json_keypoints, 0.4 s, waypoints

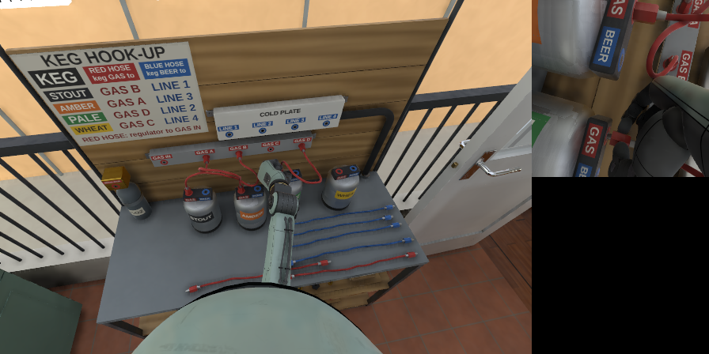R 721 -118 221, 68 -56 -47, 65 76 3, 4, tips 19 40 129, 25 72 130, 8 54 76, -14 51 68. Base. Camera 106 -5 953, 63 -5 -78, -9 -100 0
{"arm": {"points": [639.7, -50.7, 277.4, 713.5, -127.1, 220.5, 728.9, -109.1, 221.2], "thumb": [19.4, 39.9, 129.1], "index": [25.2, 71.7, 130.5], "middle": [8.4, 53.8, 76.0], "ring": [-14.0, 51.2, 67.7]}, "base": [0.0, 0.0, 0.000]}

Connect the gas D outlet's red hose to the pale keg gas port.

{"arm": {"points": [637.5, -52.8, 264.5, 713.5, -126.8, 207.5, 726.3, -111.5, 208.3], "thumb": [24.5, 61.1, 117.0], "index": [28.8, 52.0, 117.9], "middle": [8.4, 53.8, 75.9], "ring": [-14.0, 52.2, 67.7]}, "base": [-0.1, 0.0, 0.000]}
